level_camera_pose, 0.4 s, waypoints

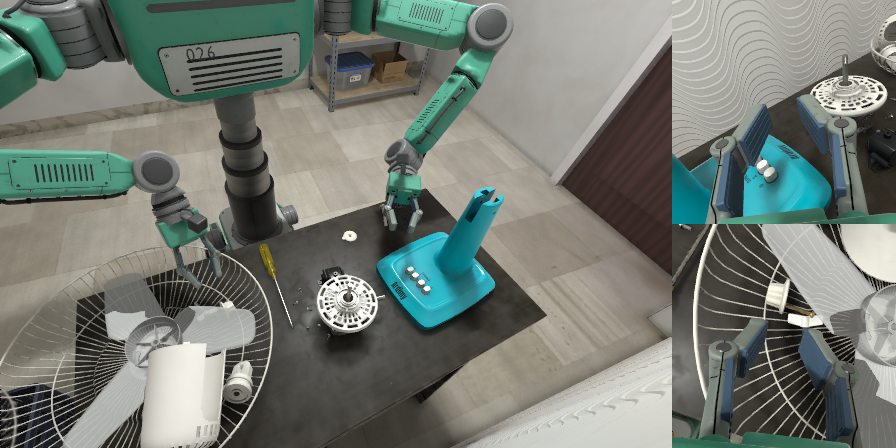R -223 562 341, 36 80 -48, -76 -4 -64, 29. L 171 496 442, -14 6 -99, -99 0 14, 25. Base. Camera 649, 5 75 66, 100 -6 0
R444640335536580452424496436029 L543624361486506401401500514025 B500500500

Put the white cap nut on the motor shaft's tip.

R450652328531579448421492440013 L543624361486505401401500514025
